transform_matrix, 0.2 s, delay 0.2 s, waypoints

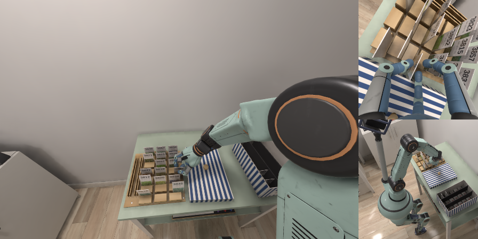R 370 176 54, 0 53 -85, 100 0 0, 24, tips 0 -20 147, 16 10 146, -17 10 146. Base. Camera 62 203 622, 77 -6 -64, -8 -100 0
matrix: 0.002 1.000 -0.005 0.370 0.850 0.001 0.527 0.176 0.527 -0.005 -0.850 0.054; gripper: 0.024; thumb: 0.000 -0.020 0.147; index: 0.016 0.010 0.146; middle: -0.017 0.010 0.146
base: 0.000 0.000 0.000

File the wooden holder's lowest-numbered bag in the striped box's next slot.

matrix: -0.002 1.000 -0.001 0.370 0.952 0.002 0.306 0.180 0.306 -0.001 -0.952 0.064; index: 0.017 0.010 0.147; middle: -0.017 0.011 0.146
base: 0.000 0.000 -0.001
